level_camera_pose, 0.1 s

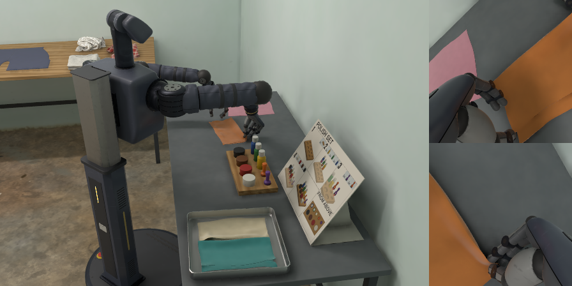R 147 1046 1861, -36 91 -19, 73 40 56, 0, tips 17 33 124, 24 45 124, 6 43 124, -10 43 56, -22 42 51. L 0 1024 2043, -20 98 0, -95 -20 -24, 36, tips 15 -21 125, 23 -72 125, 7 -73 125, -10 -41 66, -21 -39 59. Base. Camera 1070, -1 50 86, 100 1 0
R537762715464591481573540556000t500500500i500500500m500500500r500500500l500500500 L500756761480598500405480476036t500500500i500500500m500500500r500500500l500500500 B500500500

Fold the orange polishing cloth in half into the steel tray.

Rt500517494i496493497m499494496 L505756760480598497405480474036i500500501
